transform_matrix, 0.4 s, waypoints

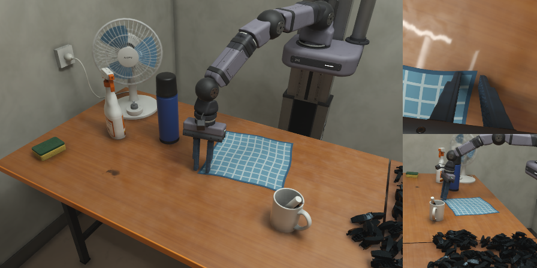R 634 -181 15, 14 2 -99, 18 -98 0, 29. Camera 1369 213 707, -73 -40 -56, -48 88 1
matrix: 0.974 0.179 0.135 0.634 0.178 -0.984 0.022 -0.181 0.137 0.003 -0.991 0.015; gripper: 0.029

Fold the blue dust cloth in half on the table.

matrix: 0.975 0.179 0.128 0.633 0.178 -0.984 0.018 -0.175 0.129 0.005 -0.992 0.014; gripper: 0.008
